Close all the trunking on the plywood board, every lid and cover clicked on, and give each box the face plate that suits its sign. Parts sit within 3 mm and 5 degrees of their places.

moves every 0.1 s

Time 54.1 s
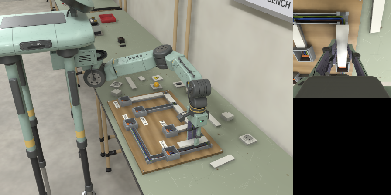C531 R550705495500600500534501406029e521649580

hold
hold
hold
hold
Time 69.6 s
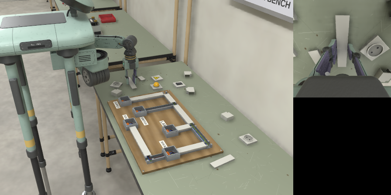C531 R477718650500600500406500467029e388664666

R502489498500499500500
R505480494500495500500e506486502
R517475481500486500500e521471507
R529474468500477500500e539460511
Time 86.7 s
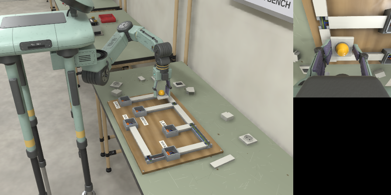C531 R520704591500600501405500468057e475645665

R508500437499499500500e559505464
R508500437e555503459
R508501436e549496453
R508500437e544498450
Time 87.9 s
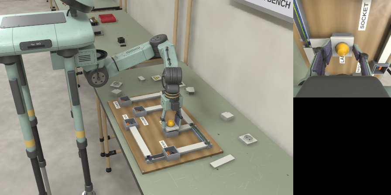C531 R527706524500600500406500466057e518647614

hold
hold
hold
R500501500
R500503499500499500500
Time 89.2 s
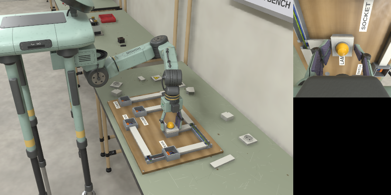C531 R527707524500600500406500465066e518648614

R500489501
R500495500
hold
hold
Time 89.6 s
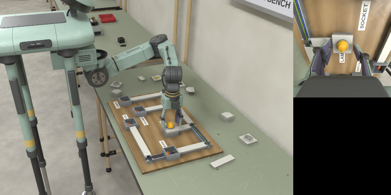C531 R527704524500600500406500465061e518647614

R499500500500500500485
hold
R500500500
hold
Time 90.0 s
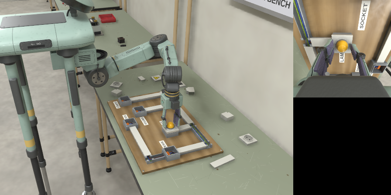C531 R527704524500600500406500465046e518647614

R500501500
R500506500
R500512500
R500514500e501504500
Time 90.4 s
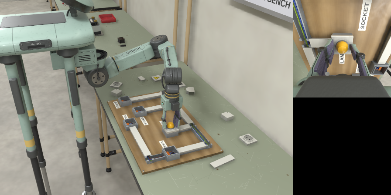C531 R527706524500600500406500465046e518648614

R500515500e501503500
R501516500
R501516500500500501497
hold
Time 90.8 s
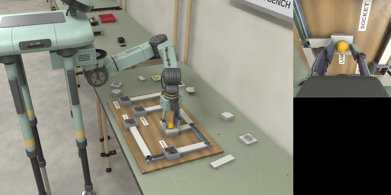C531 R526707524501600500406501465047e518647614

hold
hold
hold
R501508500500500501505
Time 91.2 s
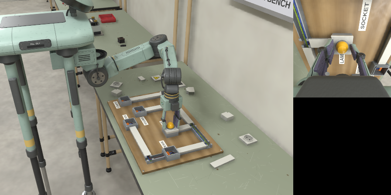C531 R527706524501600500406500465046e518647614

R501500500
R501489500
R500479500
R499477500e496488498
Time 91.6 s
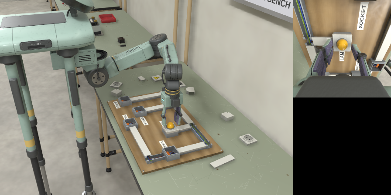C531 R527701524500600500406500465052e517646614

R500482500e496488499
R500489500
hold
hold
hold
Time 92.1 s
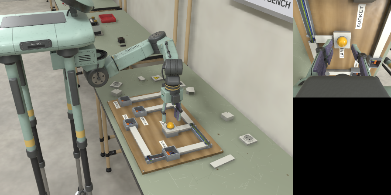C531 R527697524500600500406500465052e516643614

hold
B499499501
B493496505
B481489514
B469482524
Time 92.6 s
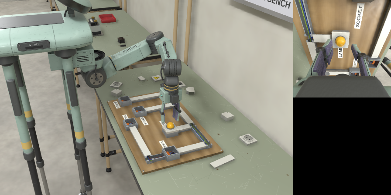C531 R524697524500600500407499462052e513643613

B459475533
B453471537
B451470539
B452471539
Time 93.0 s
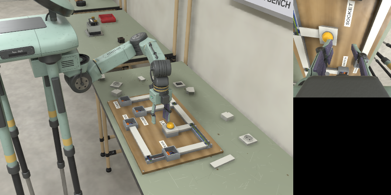C531 R515697522500600500412500453052e493643610

B457474534
B465479528
B476486519
B490494508
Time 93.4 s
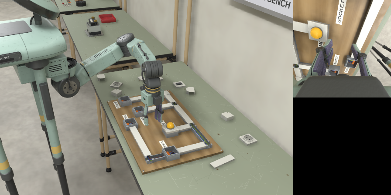C531 R506697519500600500416500446052e477643605

hold
hold
hold
hold
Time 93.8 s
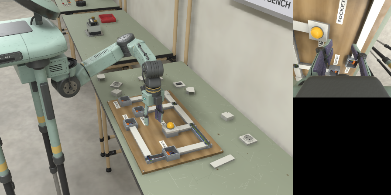C531 R506697520500600500416500446052e477643605

hold
R501500511500500500519
R501500524
R502500542500501500500
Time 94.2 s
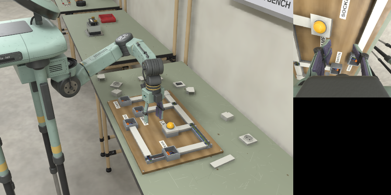C531 R507697527500600500416500446063e475644609

R503501555500502500500e473507540
R504502562500502500500e467507542
R504502562e466510539
R504502565500502500500e464512536
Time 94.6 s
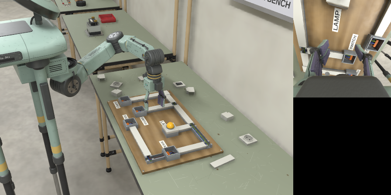C531 R509697554500600499415500448071e461648628

R503502564e465511531
R504503564501501500500e466511527
R504504563501502500500e467511523
R504505564e468511520
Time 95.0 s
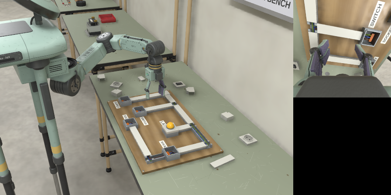C531 R510699582500600499413500450071e445653641

R504504563501501500500e471509516
R504505563501502500500e473510514
R504506563e477510511
R504507563501501500500e480510509
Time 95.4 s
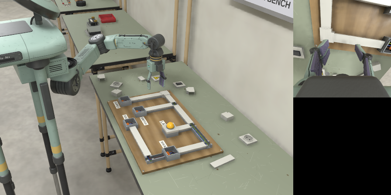C531 R512701611500600499412500452071e433658647

R504507563501502500500e482507507
R504505564e486505505
R504502562501501500500e491503503
R504501563501501500500e497500501
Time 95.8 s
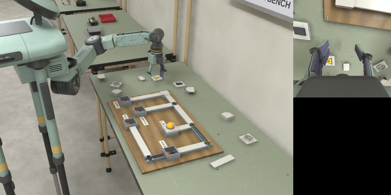C531 R514703635500600499411499454071e427661650

R504502561501502500500e500501500
R504509557e503505500
R504516551501501499500e504506500
R504518534e503507500
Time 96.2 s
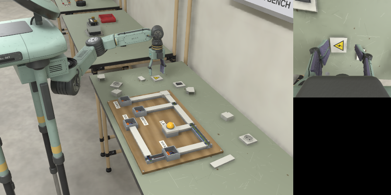C531 R515708663500600499410499456071e428663650

R503516517
R502509505
hold
R501500499
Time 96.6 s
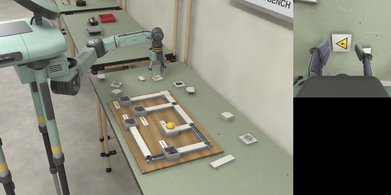C531 R516711665500600499410500456071e428665650

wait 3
R501500500
hold
R501500500
hold
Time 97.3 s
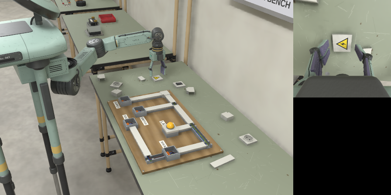C531 R516711665500600500410500456071e428665650

hold
R500508500500501501500
R501516500
R501516500
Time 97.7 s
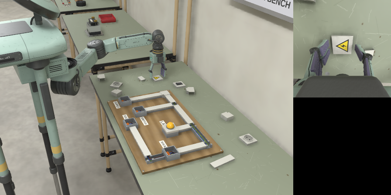C531 R517715665499600500410499457071e429667650

R500510499500500500494
R499505500
R500503500501500500477
hold
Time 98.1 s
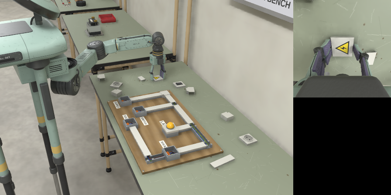C531 R517718665499600500410500457058e429668650

R500500500
hold
hold
hold
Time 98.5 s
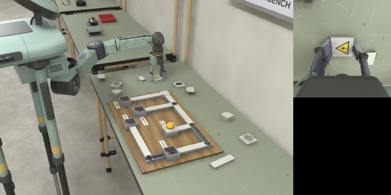C531 R517718665499600501410500457057e429668650

R500498500
R499490498
R496480493
R487471479500501500500e486485502
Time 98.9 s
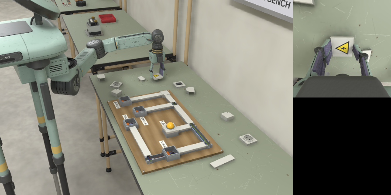C531 R516713664499600501410500457057e428667650

R479469464e477483503
R472478453499502500500e470485504
R468491447e467483503
R467499445499502501500e472485501
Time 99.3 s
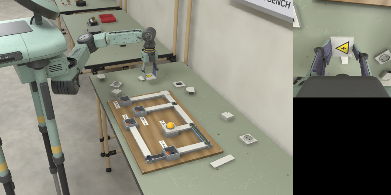C531 R503704642500600501409501460057e416659652

R467501444e476493501
R467500444498502501500e480498501
R468500444e484499501
R468500444499502501500e489497500
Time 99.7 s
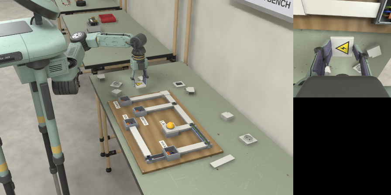C531 R488704617500600501407501462057e406657652

R468500445499502501500e493494499
R467500445e496494499
R468501447499502500500e500493498
R476501459e504494498
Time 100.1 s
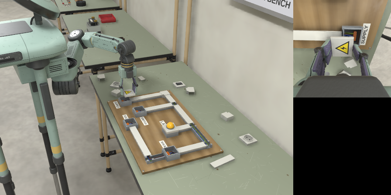C531 R474705595501600501406501465057e404653652

R484501472498501501500e505496499
R492504485
R498506495
R500504500
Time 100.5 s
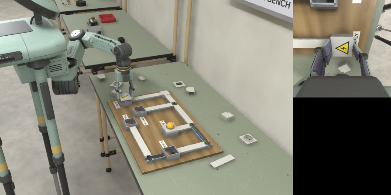C531 R471706589500600500406500465057e406653651

hold
R500500500
hold
R500501500
R500502500
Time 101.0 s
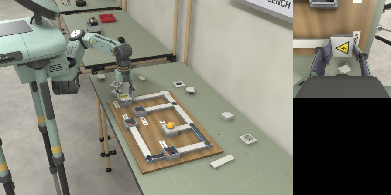C531 R471707589500600500406500465057e406653652

R500504500501500500500
R500505500
R500505500500500500510
R500503500500500500509
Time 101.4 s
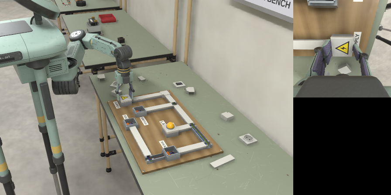C531 R471709590500600500406500465059e406654652

hold
hold
R500499500
R500493500
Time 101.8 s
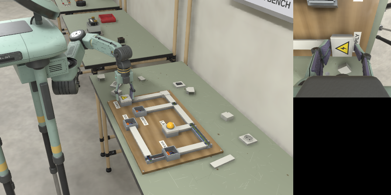C531 R471708589500600500406500465066e406654652

R500487500500500500495
R500490501
R500495501
hold
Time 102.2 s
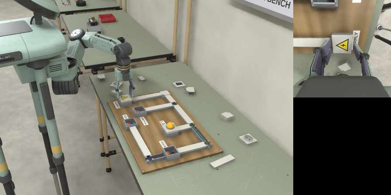C531 R471705590500600501406500465061e406652651

hold
R500500499500500500485
hold
hold
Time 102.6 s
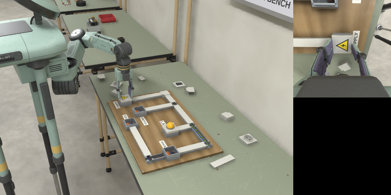C531 R471705590500600501406500465047e406652651

hold
R500501500
R500507500
R500512500
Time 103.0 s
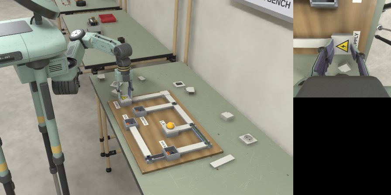C531 R471706590500600501406500465046e406653652

R500512500e499504501
R500514500e499504501
R500515500500500500497e499505501
hold
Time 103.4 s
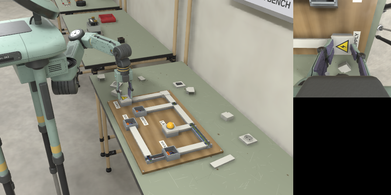C531 R471707590501600501406501465047e406653652

hold
hold
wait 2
R501505500500500501505
R500495503500501501500
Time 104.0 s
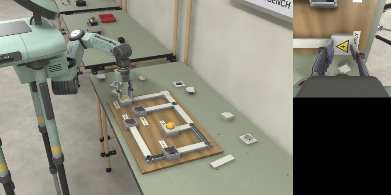C531 R471706590500600500406500465046e406653651

R496485516500506500500
R490479531500511500519e470508502
R485486545500516500500e454504498
R484495553500520500500e446496492
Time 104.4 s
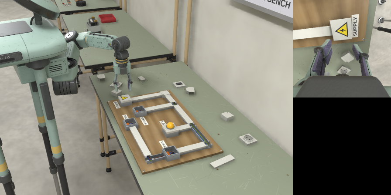C531 R467700602500600500402500481062e394655652

R483499556500521500500e449497489
R482500557500521500500e455497487
R482503558501521500500e463502488
R483506556501521500500e469499488
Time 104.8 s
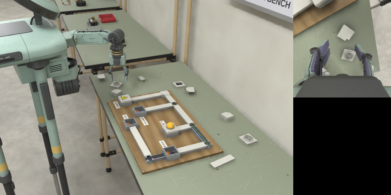C531 R460700627500600500401500512070e373655647

R486515548501518501500e477503492
R488524540501515500500e485514496
R494525522501509500500e492517500
R498519507e497511501
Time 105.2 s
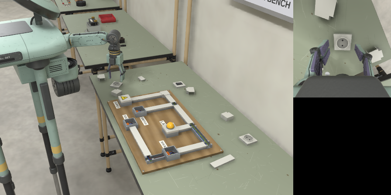C531 R455709644500600499406500533070e365660645

R500510500e501505501
Re500501500
hold
hold
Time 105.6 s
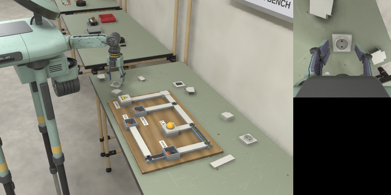C531 R455711644500600500406500533070e365661645

R501508499
R501516499
R501515500499500499500
R500510500499500499495
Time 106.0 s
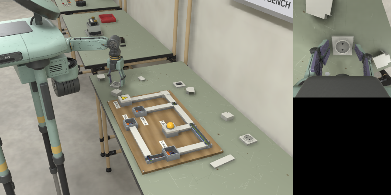C531 R455716644500600500406500534070e365664645

R499506500500500500500
R500503500501500500477
hold
R500500500500500500500
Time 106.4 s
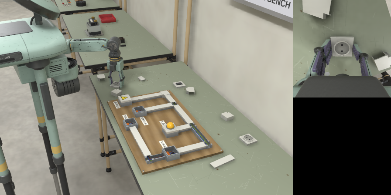C531 R455718644500600500406500533058e365665645

hold
hold
hold
R500499499
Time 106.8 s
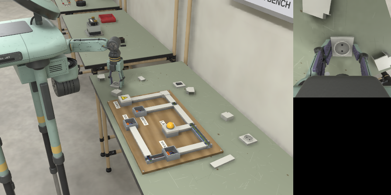C531 R455718644500600500406500533057e365665645

R501490498e502493500
R502479494500499500500e502485499
R506470481500496500500e508479500
R511466465500493500500e515476502
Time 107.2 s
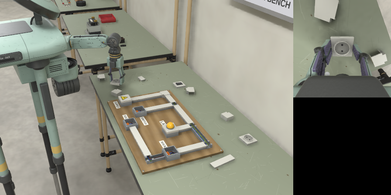C531 R456710640501600500405501531057e366659645

R515476453500491501500e522475504
R517489445499490501500e529477505
R518497441499489500500e532479505
R517499441499489499500e536478503
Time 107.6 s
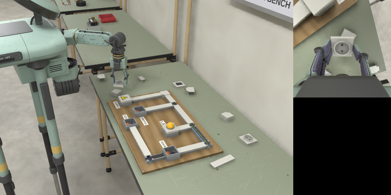C531 R462703620500600501402499519057e378649647

R516500441499489500500e543484505
R516501442499489500500e551494507
R516501439499488500500e558496506
R515500440499488500500e565500502
